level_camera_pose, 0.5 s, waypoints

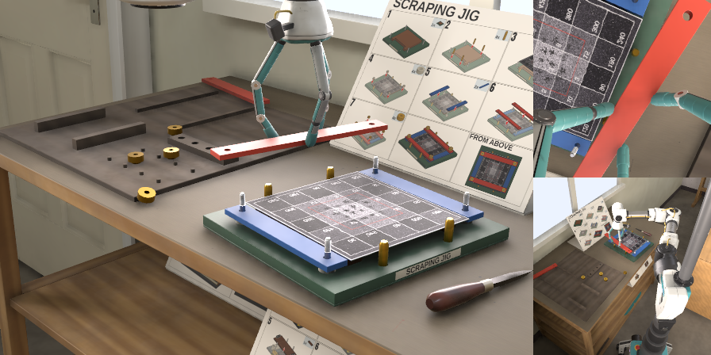R 56 398 1216, 2 100 -4, -48 4 88, 56, tips 0 -17 201, 37 23 199, -37 23 199. Base. Camera 508, 0 36 93, 100 0 0
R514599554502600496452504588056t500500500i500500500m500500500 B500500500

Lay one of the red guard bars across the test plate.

R518606542503600496441505581041t500517494i497487499m504487498
